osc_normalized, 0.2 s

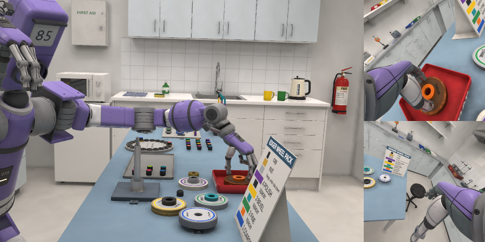R 370 -198 364, 0 0 -100, 100 0 0, 96, tips 15 -12 123, 21 106 124, 4 106 125, -13 107 122. L 622 472 43, 0 0 -100, -100 0 0, 58, tips 15 -10 125, 24 -83 126, 6 -83 125, -10 -40 66. Base. Camera 1038 -720 427, -47 87 -17, 88 48 3

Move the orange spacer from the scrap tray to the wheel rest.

[0.000, 0.000, 0.000, 0.000, 0.000, 0.000, -1.00, 0.000, 0.000, 0.000, 0.000, 0.000, 0.000, 0.000, 0.000, 0.000, 0.000, 0.000, 0.000, 0.001, -0.001, -0.035, 0.000, 0.000, 0.000, -0.05, 0.000, 0.000, 0.000, 0.002, 0.009, 0.000, 0.000, 0.000, 0.000, 0.000, 0.000, 0.000, 0.000, 0.000, 0.000]
